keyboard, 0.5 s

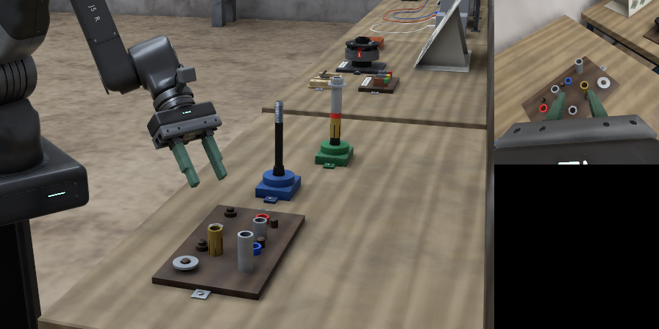R -71 411 1073, 40 74 -54, -82 2 -57, 42. Camera 538, 0 34 94, 100 1 0

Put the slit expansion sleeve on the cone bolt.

> d14 f42 s49 i3 e5 j3
